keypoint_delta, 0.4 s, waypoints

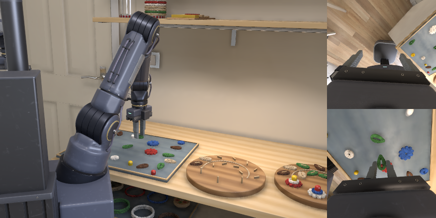R -95 497 1300, 0 100 0, 63 1 77, 26. L -593 291 1271, 0 100 0, 97 0 23, 110. Base. Camera 582, 0 28 96, 100 -2 0

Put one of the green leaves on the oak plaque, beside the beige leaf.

R639500461503500506498500495 L500500500500500500500500500 B500500500
